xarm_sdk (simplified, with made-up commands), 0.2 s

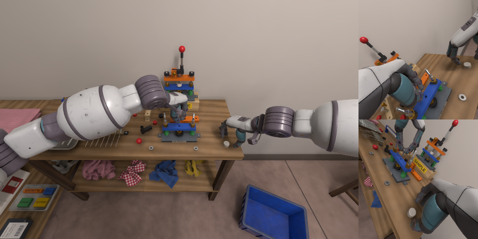R 639 -239 48, 3 1 -100, 87 50 3, 51, tips 21 22 154, 34 94 154, 9 95 155. L 698 0 132, 7 -3 -100, -86 50 -8, 4, tips 21 -45 152, 34 -68 155, 9 -70 155. Base. Head 0 46. Camera 214 0 620, 69 0 -72, 0 -100 0
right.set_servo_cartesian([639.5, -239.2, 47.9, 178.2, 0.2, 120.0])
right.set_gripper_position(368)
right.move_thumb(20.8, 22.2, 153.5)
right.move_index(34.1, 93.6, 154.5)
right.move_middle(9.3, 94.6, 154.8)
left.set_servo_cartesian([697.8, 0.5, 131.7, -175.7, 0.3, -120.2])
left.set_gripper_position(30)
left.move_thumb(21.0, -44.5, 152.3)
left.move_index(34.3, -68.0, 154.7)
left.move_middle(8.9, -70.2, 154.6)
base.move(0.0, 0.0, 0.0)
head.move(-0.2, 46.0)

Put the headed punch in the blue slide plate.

right.set_servo_cartesian([639.5, -239.3, 47.8, 178.2, 0.2, 120.0])
right.set_gripper_position(369)
right.move_thumb(20.9, 22.0, 153.6)
right.move_index(34.0, 93.0, 154.4)
right.move_middle(9.2, 94.4, 154.8)
left.set_servo_cartesian([696.3, 0.7, 127.7, -177.4, 0.2, -120.2])
left.set_gripper_position(0)
left.move_thumb(22.0, -53.0, 150.0)
left.move_index(32.8, -62.7, 152.3)
left.move_middle(8.7, -65.9, 152.9)
